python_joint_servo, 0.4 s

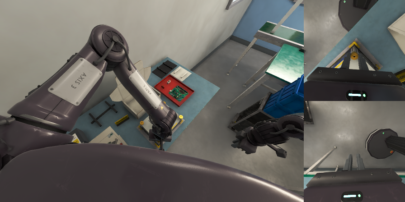R joints 97 92 -125 118 -65 -13 53, 308 -401 132, 0 1 -100, -87 49 1, 12. L joints 96 -6 -134 112 -46 -9 -152, 272 -5 82, 0 0 -100, -10 99 0, 23. Torso joints 845. Base. Head 10 58. Camera 123 10 741, 52 9 -85, 17 -99 0
right.servo_j([1.701, 1.610, -2.181, 2.065, -1.140, -0.220, 0.920])
right.gripper.move(0.012)
left.servo_j([1.680, -0.110, -2.334, 1.950, -0.803, -0.160, -2.655])
left.gripper.move(0.023)
torso.move(0.845)
base.move(0.000, 0.000, 0.000)
head.move(0.173, 1.011)

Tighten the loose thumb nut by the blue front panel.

right.servo_j([1.702, 1.608, -2.180, 2.066, -1.142, -0.221, 0.924])
left.servo_j([1.721, -0.145, -2.368, 1.962, -0.748, -0.144, -2.903])
left.gripper.move(0.038)
head.move(0.172, 1.011)
